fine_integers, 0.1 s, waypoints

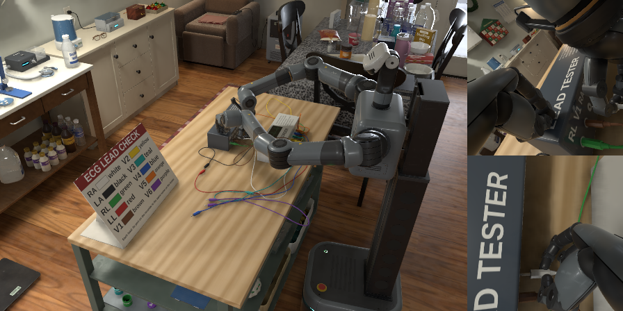R 621 -194 31, 33 40 -85, -54 -66 -52, 0, tips 14 35 108, 25 54 110, 6 45 63, -14 43 56. L 695 -144 99, 16 -25 -95, -51 81 -30, 0, tips 15 -46 121, 24 -51 125, 6 -51 124, -13 -52 121. Base. Camera 219 1480 1129, 21 -79 -57, -97 -26 0
62072,-19449,3088,-24633,8814,-2554,0,1443,3463,10803,2451,5387,11015,560,4476,6305,-1362,4337,5594,69495,-14385,9941,-8380,29059,-4450,0,1537,-4566,12055,2386,-5142,12483,560,-5127,12439,-1297,-5161,12114,0,0,0

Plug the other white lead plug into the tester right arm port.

62947,-19630,2888,-24598,8782,-2508,55,1796,4417,10445,2350,4456,10461,560,4375,6434,-1341,4289,5611,69601,-14460,8914,-8564,29111,-4383,0,1993,-6661,10929,2294,-3542,11721,560,-4220,11990,-1262,-5167,12111,7,0,-9
